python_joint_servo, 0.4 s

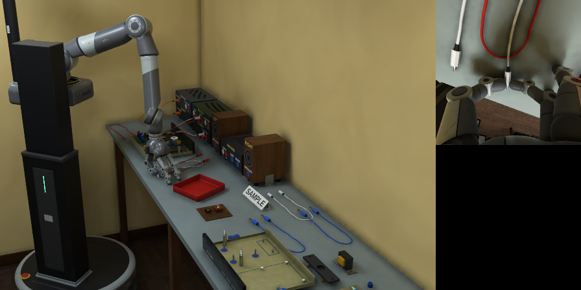R joints 71 62 -18 112 71 17 -51, 66 -464 811, -2 -6 -100, -30 -95 6, 4, tips 0 -16 158, 30 96 176, 0 11 160, -30 96 176. Torso joints 923. Base. Camera -2004 -1589 1860, 87 35 -36, 37 -93 0
arm.servo_j([1.248, 1.082, -0.318, 1.958, 1.235, 0.297, -0.882])
arm.gripper.move(0.004)
arm.move_thumb(0.000, -0.016, 0.158)
arm.move_index(0.030, 0.096, 0.176)
arm.move_middle(0.000, 0.011, 0.160)
arm.move_ring(-0.030, 0.096, 0.176)
torso.move(0.923)
base.move(0.000, 0.000, 0.000)

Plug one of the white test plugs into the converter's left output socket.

arm.servo_j([1.251, 1.093, -0.323, 1.948, 1.221, 0.312, -0.877])
arm.gripper.move(0.000)
arm.move_thumb(0.000, -0.009, 0.154)
arm.move_index(0.030, 0.095, 0.176)
arm.move_middle(0.000, 0.000, 0.154)
arm.move_ring(-0.030, 0.094, 0.177)
